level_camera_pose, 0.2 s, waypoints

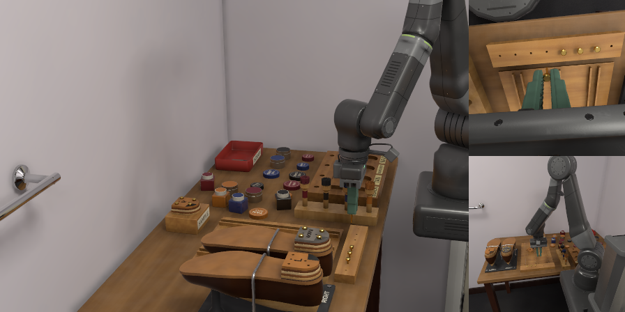R 256 660 1395, 0 100 0, -31 0 -95, 9. Base. Camera 783, -1 35 94, 100 4 0
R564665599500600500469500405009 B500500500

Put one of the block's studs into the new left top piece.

R549650574499600500470500405000 B500499500
